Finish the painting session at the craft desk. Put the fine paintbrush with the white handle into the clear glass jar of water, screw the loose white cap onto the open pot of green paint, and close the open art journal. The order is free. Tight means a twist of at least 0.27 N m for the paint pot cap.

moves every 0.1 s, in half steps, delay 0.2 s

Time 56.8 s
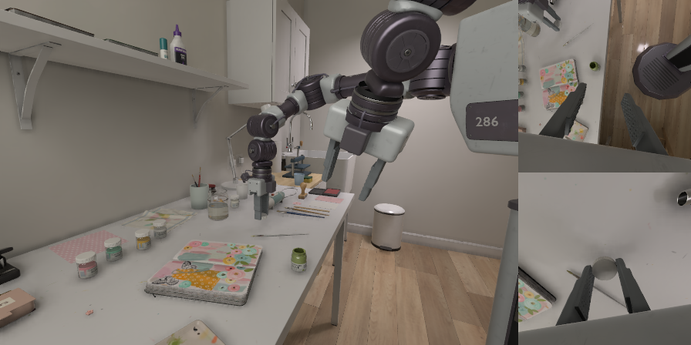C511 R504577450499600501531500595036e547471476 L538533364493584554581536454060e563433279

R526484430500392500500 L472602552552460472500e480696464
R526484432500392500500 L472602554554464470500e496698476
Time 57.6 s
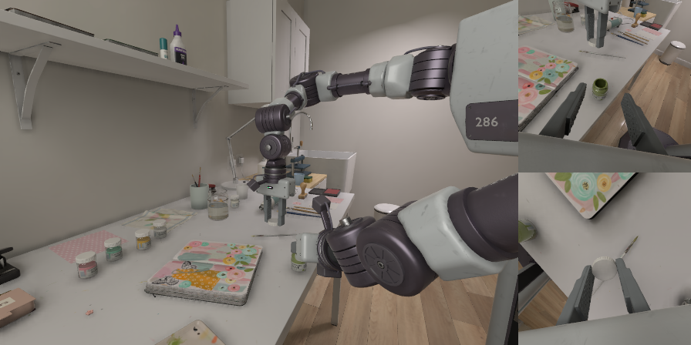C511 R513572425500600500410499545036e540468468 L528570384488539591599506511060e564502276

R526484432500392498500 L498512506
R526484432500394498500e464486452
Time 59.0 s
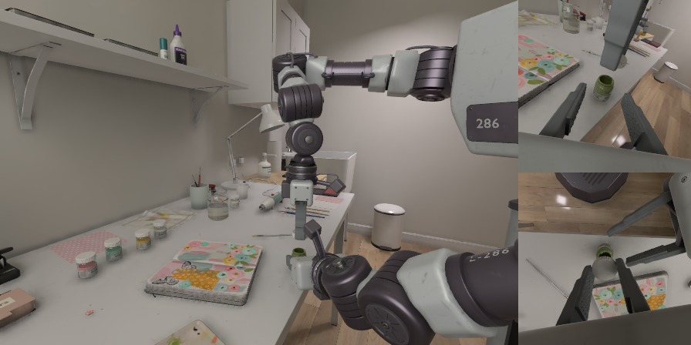C511 R525566391500600500483500401036e524462442 L526574385486533594599500515060e566510278

hold
hold
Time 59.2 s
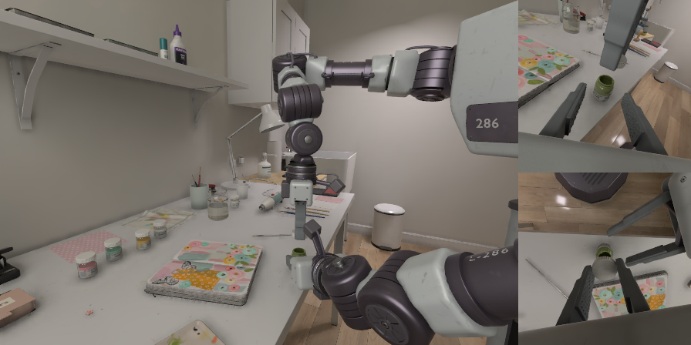C511 R525566391500600500483500401036e524462442 L526574385486533594599500515060e566510278

L504496498
hold
L504496498
hold
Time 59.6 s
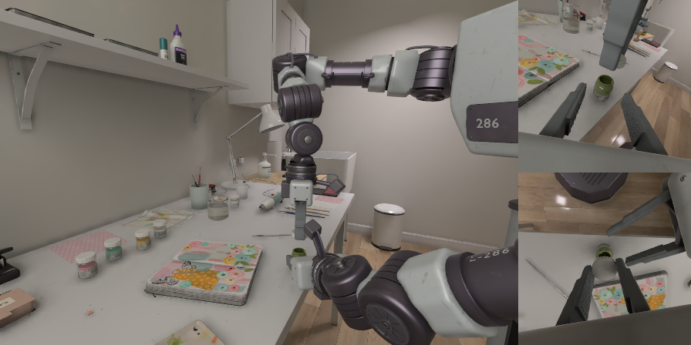C511 R525566391500600500483500401036e524462442 L526574385486533594599500515060e566510278

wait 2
R502518500 L500508514
R502538500 L496518528
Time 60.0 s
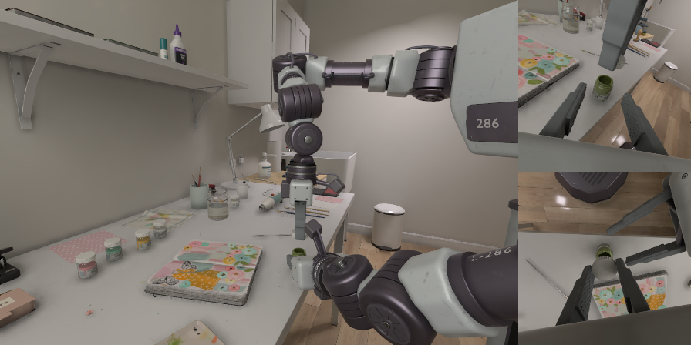C511 R525566391500600500483500401036e524462442 L527574385486533594599500515060e566510278

R502548502 L496526540
R502540500 L494526538500500502500
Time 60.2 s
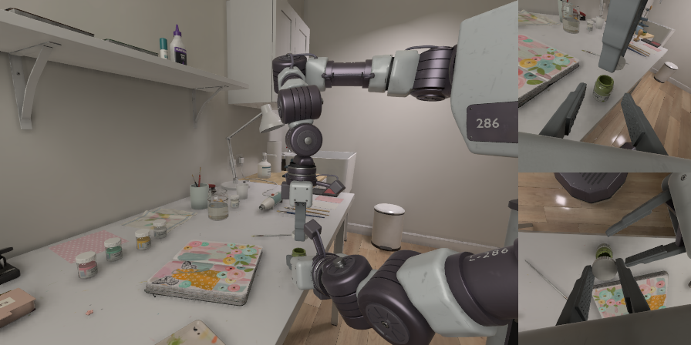C511 R525570391501600500483500401036e523464441 L526576389486533594599500514060e566511280

R502530498500500502500 L498524536
R504522498 L498520530
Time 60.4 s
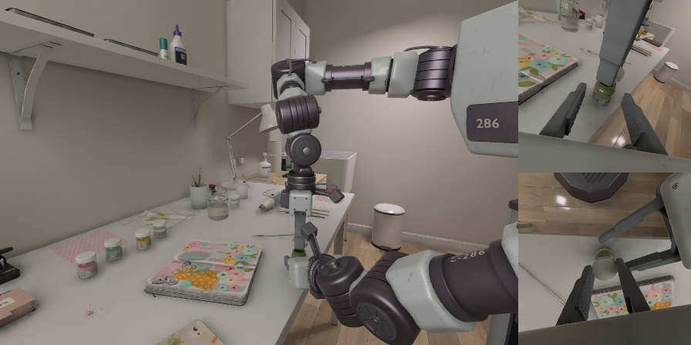C511 R525573392501600500483500401036e523467441 L525578392487533594599500514060e566514285

L500512518
hold
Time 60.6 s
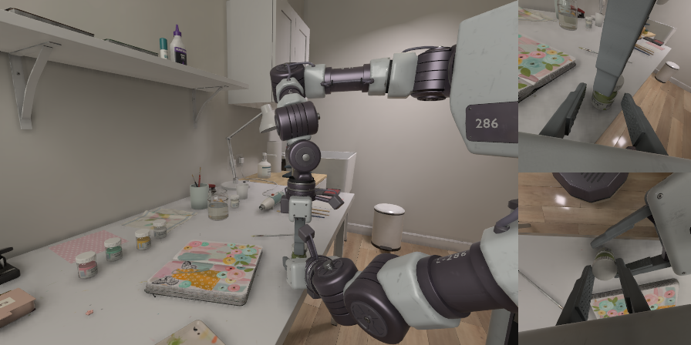C511 R525576392500600500483500401036e523469440 L525581395487532594599500514060e566516288

R502498498
hold
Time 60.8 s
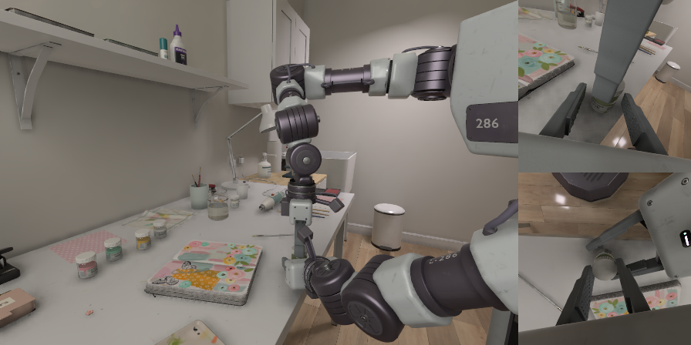C511 R525576392500600500483500401036e523470440 L525581396486532594599500514060e566517290

hold
R502500500 L502498498500500500460
R502502500500506500500 L502498500500500500460
R502502500500544500500 L502498500500500500460
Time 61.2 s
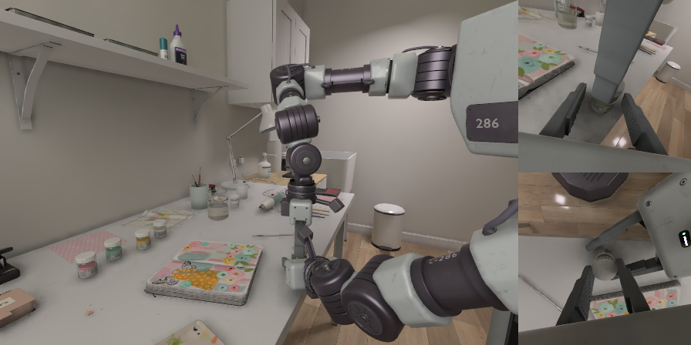C511 R525576391500600500483500401036e523470440 L525581396486532594599500514060e566517290

R502502500500584500500 L502498500500500500460
R502502498500614500500 L502498498500500500460
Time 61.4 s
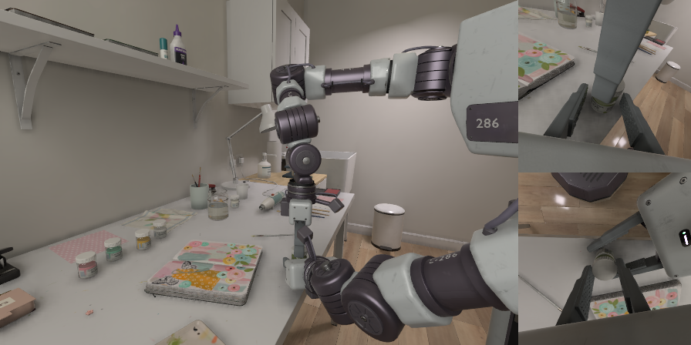C511 R525577392500600500468500405036e523470440 L525581396486532594599500514042e566517290

R502502500500620500500e502512500 L502498498500500500462
R502502500500622502500
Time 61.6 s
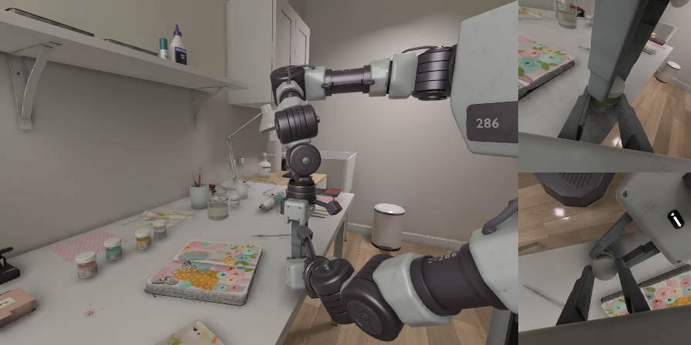C511 R525577391500600500443500418036e523471441 L525581396486533594599500514037e566517290

R502502500500620502500
R502502500502620500500
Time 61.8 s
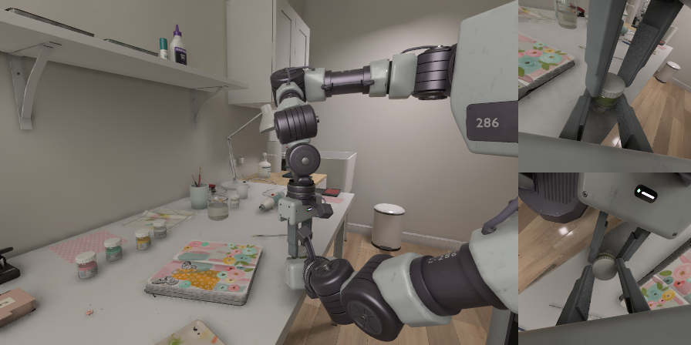C511 R525577391500600500416500446036e523472441 L525581396486533594599500514036e567516290

R502502500502622500500e500512500
R502502500500622500500
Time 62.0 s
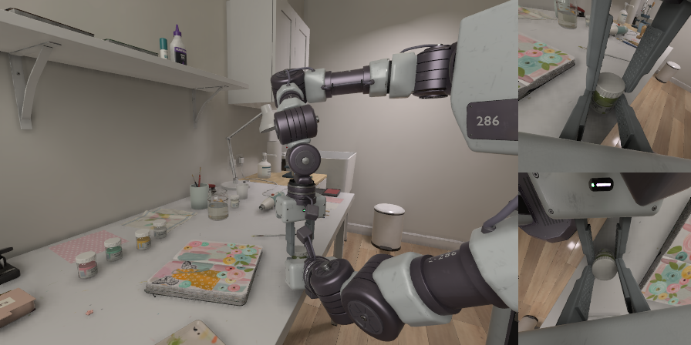C511 R525577391500600500402500482036e524473442 L525581396486532594599500514036e567516290

R502502500500622502500
R502502500502622500500e500510498
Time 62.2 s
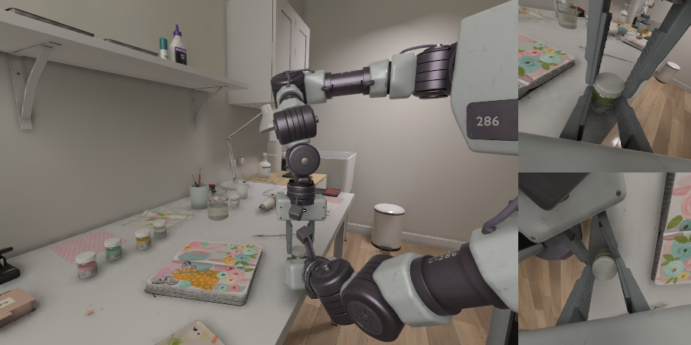C511 R525577391501600500402501521036e524474442 L525581396486532594599500514036e567516290

R502502500502620500500
R502502500502620500500
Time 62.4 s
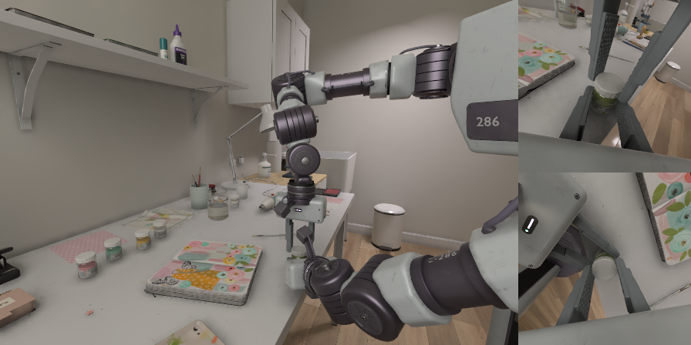C511 R525577391500600499418501557036e524475443 L525581396486532594599500514036e567516290

R502502500502620500500
R502502500500620500500e500506498 L502498500500498502500
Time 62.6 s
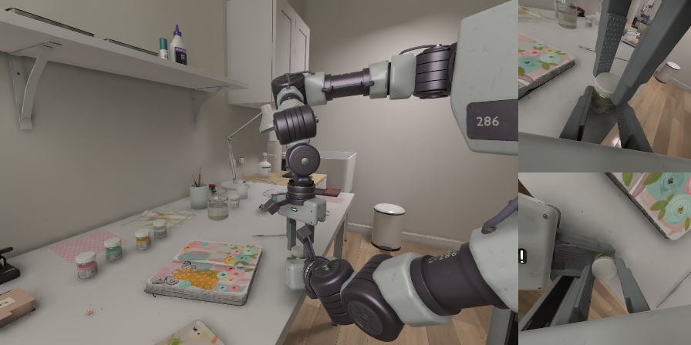C511 R525577391500600500454501589036e524476443 L525581396486532594599500514036e567516290

R502502500500622500500 L502498500500496500500
R502502500502622500500 L502498498500492500500
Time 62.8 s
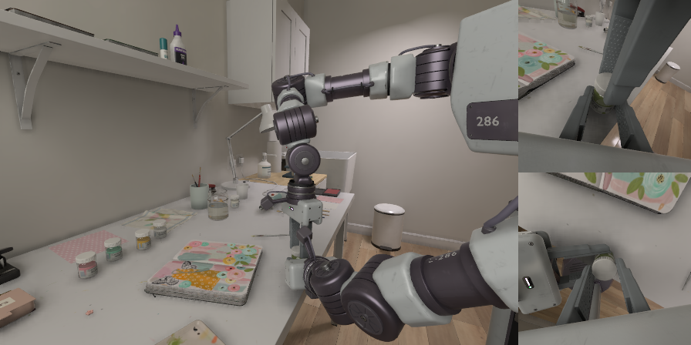C511 R525577391500600499481501598036e525477444 L525581396486532594599500515036e567516290

R502502500502622500500 L500498498500490500500
R502502500500620500500 L500498498500486502500
